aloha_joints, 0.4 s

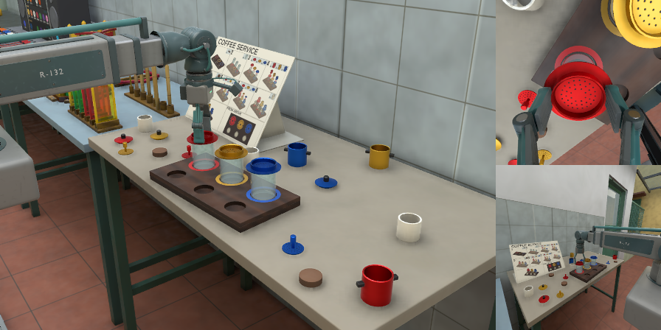R joints 2 91 38 37 0 -91 44, 585 -22 111, 0 0 -100, -72 -69 0, 58. Torso joints 637. Base. Camera -68 -1116 585, 54 74 -41, 81 -59 -2
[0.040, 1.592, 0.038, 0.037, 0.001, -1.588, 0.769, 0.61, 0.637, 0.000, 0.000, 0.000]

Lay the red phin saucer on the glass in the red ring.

[0.040, 1.584, 0.038, 0.038, 0.000, -1.585, 0.764, 0.72, 0.637, 0.000, 0.000, 0.000]
